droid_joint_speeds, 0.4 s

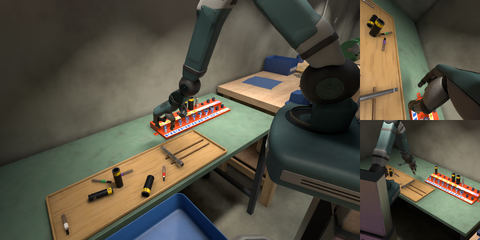R joints 3 36 126 -21 -22, 556 -22 126, 7 -23 -97, 97 25 1, 25, tips 15 19 125, 15 75 126, 7 43 74. Torso joints 758. Base. Camera 147 557 554, 44 -75 -49, -87 -49 -3

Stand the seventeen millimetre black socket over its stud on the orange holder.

[-0.44, 0.03, -0.17, 0.17, 0.12, 0.73, 0.000, 0.000, 0.000, 0.000, 0.000, 0.000, 0.000, 0.000, 0.000, 0.000, 0.000, 0.000, 0.000]
